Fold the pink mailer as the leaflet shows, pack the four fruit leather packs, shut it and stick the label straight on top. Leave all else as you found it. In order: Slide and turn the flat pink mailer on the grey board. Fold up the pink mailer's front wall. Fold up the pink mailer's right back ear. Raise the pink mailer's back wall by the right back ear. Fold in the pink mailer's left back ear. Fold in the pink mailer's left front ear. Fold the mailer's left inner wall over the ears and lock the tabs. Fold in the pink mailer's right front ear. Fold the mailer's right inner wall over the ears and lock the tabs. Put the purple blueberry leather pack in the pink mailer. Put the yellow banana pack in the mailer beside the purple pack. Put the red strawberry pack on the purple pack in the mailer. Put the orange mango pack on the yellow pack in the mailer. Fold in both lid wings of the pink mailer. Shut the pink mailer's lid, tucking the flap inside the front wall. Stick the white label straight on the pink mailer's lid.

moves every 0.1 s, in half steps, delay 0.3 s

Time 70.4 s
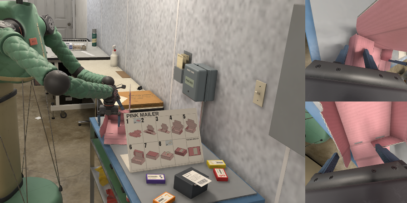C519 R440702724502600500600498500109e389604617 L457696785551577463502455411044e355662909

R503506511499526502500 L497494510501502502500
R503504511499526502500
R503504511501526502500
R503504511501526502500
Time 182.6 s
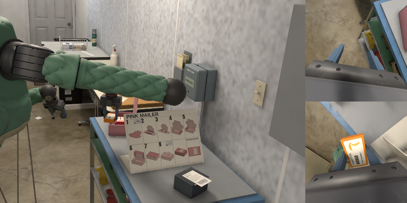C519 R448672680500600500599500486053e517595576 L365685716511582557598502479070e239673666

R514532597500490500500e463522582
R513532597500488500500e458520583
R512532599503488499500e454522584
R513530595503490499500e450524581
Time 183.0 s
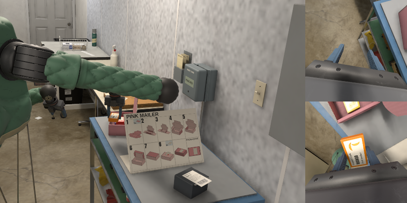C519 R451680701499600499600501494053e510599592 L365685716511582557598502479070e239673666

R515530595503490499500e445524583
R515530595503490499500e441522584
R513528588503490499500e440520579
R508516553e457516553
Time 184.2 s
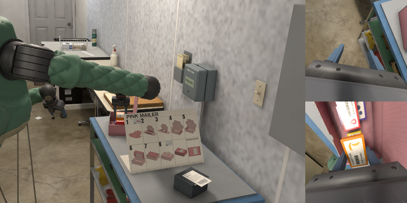C519 R456692736500600501600500507053e494605618 L365685716511582557598502479070e239673666

hold
R501538498
R501578498
R499582497
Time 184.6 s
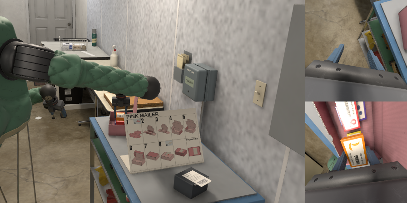C519 R456692736500600500600500507053e494605618 L365685716511582556598502479070e239673666

R501554498e473530518
R499528496
R499506497
hold
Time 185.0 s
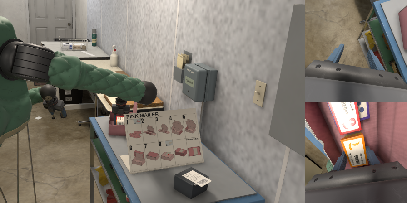C519 R456708736499600500600501507053e490612619 L365685716511582556598502479070e239673666

hold
hold
hold
R499494497
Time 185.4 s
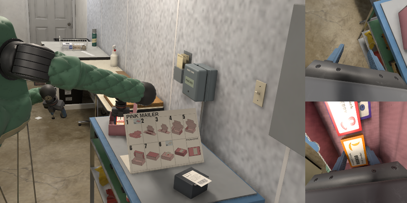C519 R456709736500600501600500507053e490613619 L365685716511582557598502479070e239673666

R497494497
hold
hold
hold
R500496500500500500515
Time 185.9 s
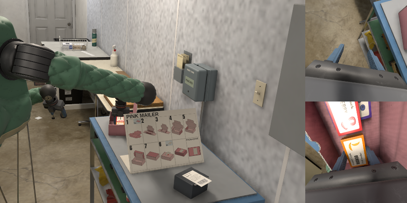C519 R456709736500600500600500507053e490613619 L365685716511582556598502479070e239673666

hold
hold
hold
R499472497
R499430497
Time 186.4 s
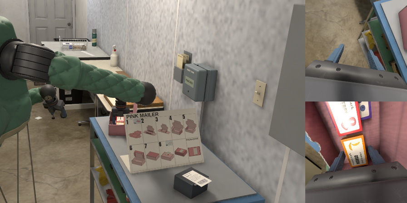C519 R456709736500600500600500507068e490613620 L365685716511582556598502479070e239673666

R491400495e515456505
R475396487
R459402483
R445406480
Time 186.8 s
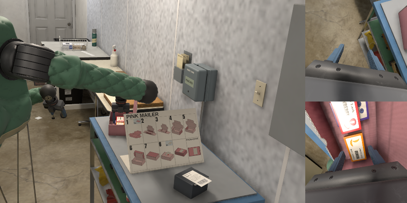C519 R455696736500600501600500507068e493606618 L365685716511582556598502479070e239673666

R442412477
R440410478e499468515
R440410476e496468520
R440410476e493470521
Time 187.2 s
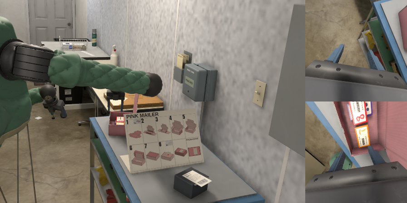C519 R446679732500600501600500507068e496600617 L365685716511582556598502479070e239673666

R452430480e492480518
R478468491e491492516
hold
hold
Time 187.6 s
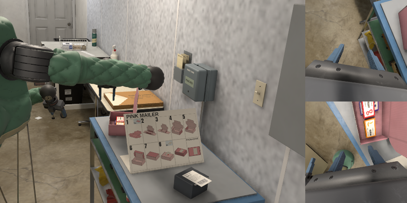C519 R433658727500600501600500507068e498591618 L365685716511582557598502479070e239673666

R499498497
hold
hold
R497496495
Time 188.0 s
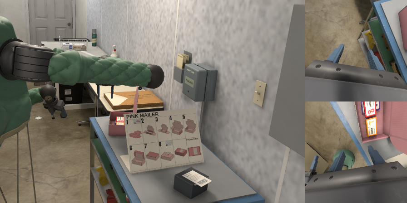C519 R433658727500600500600500507068e498591619 L365685716511582556598502479070e239673666

R497496495
hold
hold
hold
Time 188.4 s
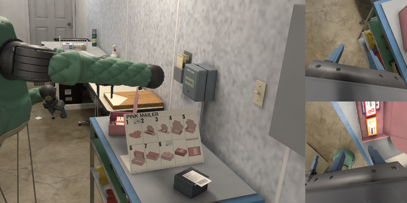C519 R432658727500600500600500507068e498591619 L365685716511582556598502479070e239673666

B503506492
B508516478
B514527462
B520536450
B525544439
B526548435
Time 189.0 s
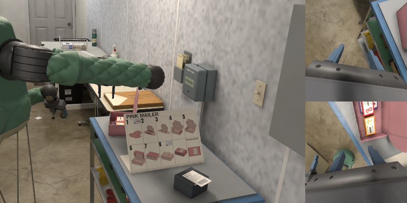C519 R438657725500600501600500502068e497591614 L370685718513582556597502475070e242673678

B528550430
B527547433
B525544440
B521537449
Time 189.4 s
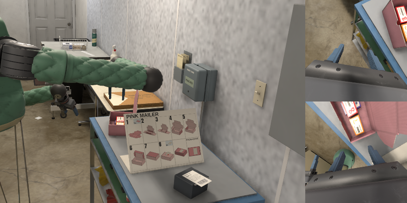C519 R455658722500600500599500483068e493591599 L388685727523582552590502457070e256673712

B516529460
B509517476
B503508488
B501509489
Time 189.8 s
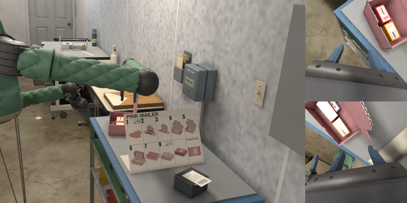C519 R472658714500600500594500467068e489591587 L406685731532582548582502442070e271673736

B501518479
B502528465
B503537454
B503544446
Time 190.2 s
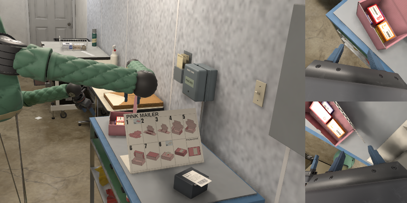C519 R475657709500600501592501462068e485591583 L410685730534582546579502438070e276673743

B504550439
B505553435
B505551436
B504548440
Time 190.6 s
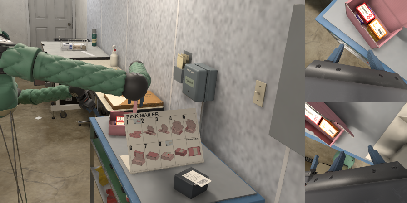C519 R480658699500600500586500449068e470591571 L419685728541582540569502427070e289673762

B504542448
B503535457
B502525469
B501514483
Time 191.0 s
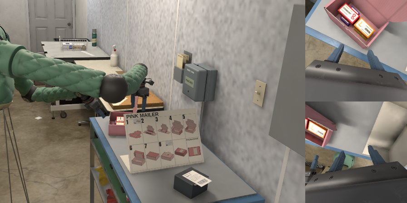C519 R485658683500600500575500434068e452591559 L430685723548582532554502416070e308673779

hold
hold
hold
hold
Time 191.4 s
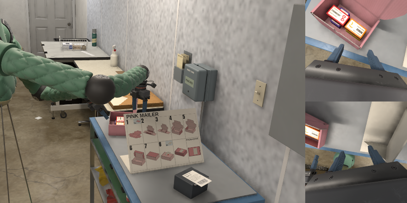C519 R486658676500600500569500428068e445591555 L434685721550582528547502412070e315673784

hold
E501500
E516501
E542503
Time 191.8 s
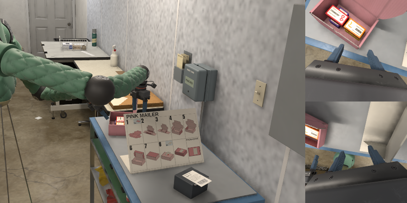C519 R486658675500600501569500428068e445591556 L434685720550582528547502412070e315673784

E576505
E607506
E630508
E642509
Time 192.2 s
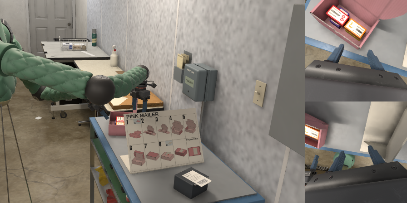C519 R486658676500600500570500428068e445591556 L434685720550582528547502412070e315673784

E642509
E629508
E604506
E570504
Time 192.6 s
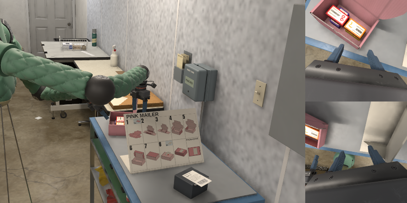C519 R486658676500600501570500428068e445591556 L434685720550582528547502412070e315673784

hold
hold
hold
hold
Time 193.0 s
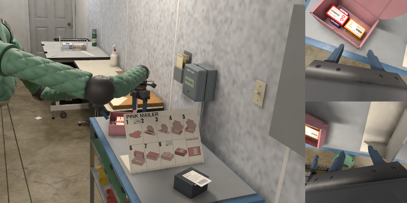C519 R486658676500600501570500428068e445591556 L434685720550582528547502412070e315673784

hold
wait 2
R497498512502490501467 L509486530503522509465
R495500526502480501500 L520474561505542518500
R494502534502478501500 L527468577506550520500
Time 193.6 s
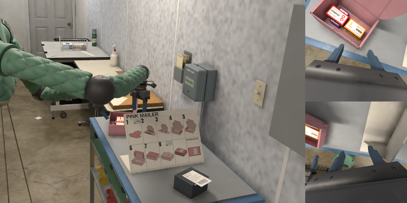C519 R486658676500600501569500428068e445591556 L434685720550582528547502412070e315673784

R494504534503478502500 L525468576508550522500
R494502532504478500500 L523468572508550522500
R493500529504478500500 L523468572507550523500
R494500527504478500500 L522468569506548520500
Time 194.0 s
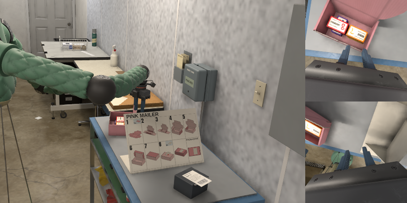C519 R485659681499600502579502438035e446592561 L439681733546587518518510402035e317658801

R495500530503476502500 L523466572508550522500
R495500530502478501500 L521468571508550522500
R495502530503478499500e505506541 L523468572506550520500
R495502530504478500500e505506541 L522468576508550522500
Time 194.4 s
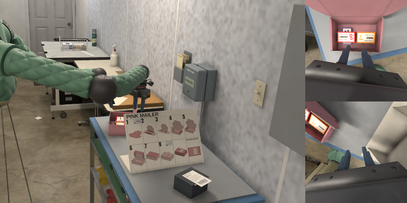C519 R484660689497600504588505453035e447593567 L444674749536593507479515404035e320642813

R495500530503478502500e503508540 L522468573508550522500
R493500529503478502500e504508543 L525470568508548522500
R493502529503478502500 L533472564508550522500
R496502528504478500500 L541476555503550518500
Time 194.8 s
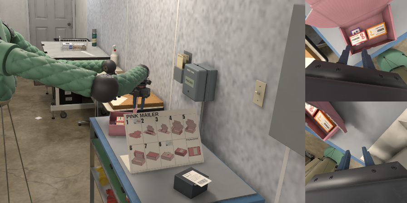C519 R484661696495600506595506469035e448593573 L450668766521598501442514420035e325630819

R493502529504478500500 L549482546497550515500
R493500529503478502500 L561488539493550515500
R495500530503476502500 L569492533491552513500
R495500530503478499500 L573494528491552513500
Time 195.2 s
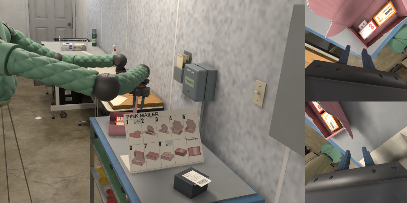C519 R483662703493599507599508486035e448594579 L458664780506600498415504448035e336622819

R494500527503480499500 L568494524492548512500
R495498516502488501500 L540496512496530507500
L511494502
hold
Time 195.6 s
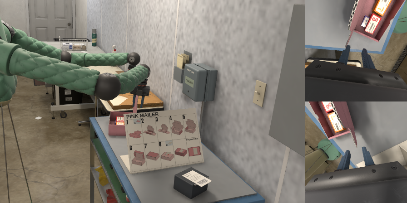C519 R482663710491599507600509503035e448595586 L473663787493599491402492484035e353618812

R498494496501500498500
R499496497
hold
R502500497 L503500495
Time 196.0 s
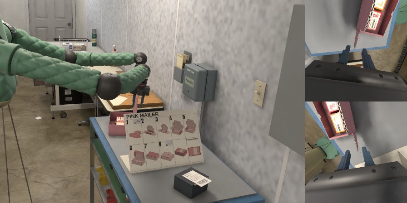C519 R482663712490599508599510506035e448595586 L476663789490599490401490493035e355617811

R503500495 L504498493
R502498494
L498496496
L497496498
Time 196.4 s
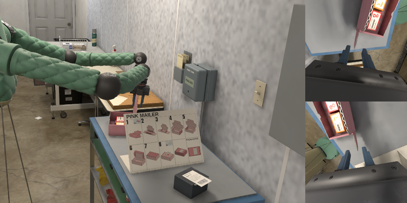C519 R482663712490599508599509506035e448596586 L477663789490599490401490493035e356617810

hold
R498498499
R497514501 L498514496500502500500
R494536501e495520526 L494536494498504499500
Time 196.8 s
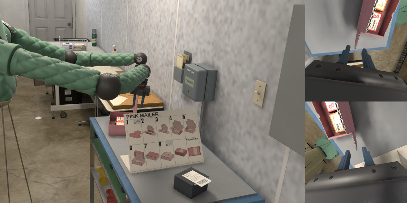C519 R482663711490599508599509506035e448596586 L477663788490599491401490493035e356617810

R492548502 L493548493
R493546503 L493544496
R493532500 L496528495
R497508498 L496508495
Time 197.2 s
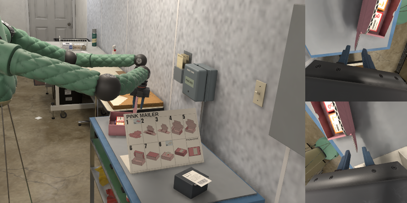C519 R482667712490599508599510506035e448597587 L477667788490599490401490495035e355619810

hold
R498496496
hold
hold
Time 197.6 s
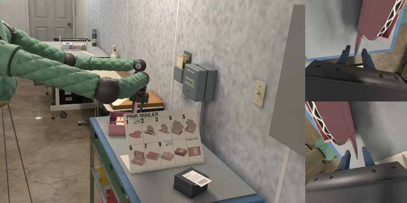C519 R481674713490599508599510506035e447601588 L476674787490599490401490495035e354622809

hold
R497496498 L498494499
hold
L497494498
hold
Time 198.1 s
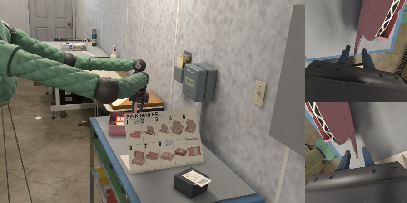C519 R481674712490599508599509506035e447601588 L476674787491599490401490495035e354622809

hold
R498496499500500500465 L499496497501500498465
hold
hold
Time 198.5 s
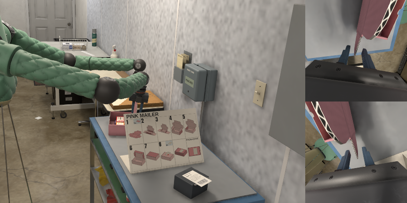C519 R481674712490599508599509506035e447601588 L476674787491599490401490495035e354622809

hold
hold
hold
R497496498500506500500 L495496497502494501500
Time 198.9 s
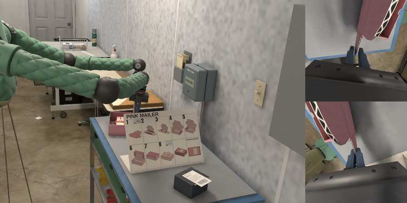C519 R481674713490599508599510506002e447601588 L476674787491599490401491495002e354622809

R488496500498526499500 L487494494503474502500
R481496500496544500500 L480494490504456500500e498508496
R477494502496550500500 L479494489504450500500
R476496504496552500500e498508518 L477494488504448500500
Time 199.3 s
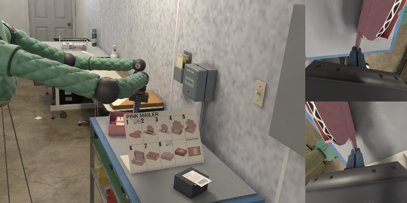C519 R480674713491599508600509497002e447601588 L475674787492599490402490486002e353622810

R477496506497552498500e498508518 L478496486504448500500
R476496508498552496500e497512519 L479496484504448498500
R475498510499550494500e497512519 L479496482503448495500
R474498512500550493500e498512522 L477498480503448495500
